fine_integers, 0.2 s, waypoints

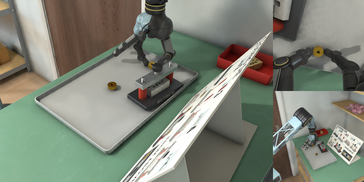R 775 100 28, 0 -1 -100, -98 18 0, 25, tips 0 -26 176, 30 124 157, 0 22 179, -30 125 157. Camera 968 -665 538, -24 74 -63, 95 31 0
77492,9971,2810,20013,-24112,38,2470,0,-2558,17610,3034,12439,15729,0,2241,17878,-3034,12464,15709

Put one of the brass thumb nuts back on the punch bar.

77525,9932,4655,19906,-24192,34,676,0,-1142,17047,3034,11381,16556,0,-95,16859,-3034,11350,16627
